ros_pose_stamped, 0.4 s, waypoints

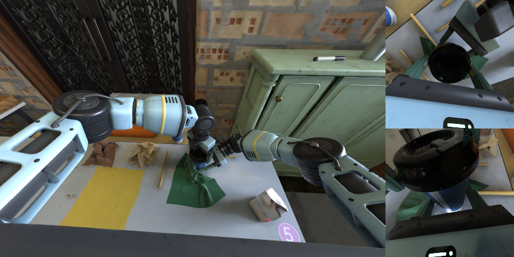R 494 -10 54, -31 85 -42, 94 34 1, 72. L 495 -9 139, 0 0 -100, -68 -74 0, 96. Base. Head 3 45. Camera 161 4 629, 71 4 -71, 5 -100 0
right_pose: {position: {x: 0.4941, y: -0.0102, z: 0.0541}, orientation: {x: -0.481, y: -0.692, z: -0.311, w: 0.438}}
right_gripper: {position: 0.0720}
left_pose: {position: {x: 0.4945, y: -0.0089, z: 0.1386}, orientation: {x: -0.932, y: 0.363, z: 0.000, w: 0.002}}
left_gripper: {position: 0.0961}
base: {forward: 0.0000, left: 0.0000, turn_left: 0.000}
head: {pan: 0.054, tilt: 0.786}

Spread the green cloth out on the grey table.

right_pose: {position: {x: 0.4942, y: -0.0102, z: 0.0551}, orientation: {x: -0.482, y: -0.692, z: -0.312, w: 0.438}}
right_gripper: {position: 0.0679}
left_pose: {position: {x: 0.4945, y: -0.0089, z: 0.1393}, orientation: {x: -0.932, y: 0.363, z: 0.001, w: 0.003}}
left_gripper: {position: 0.0935}
base: {forward: -0.0001, left: 0.0000, turn_left: 0.000}
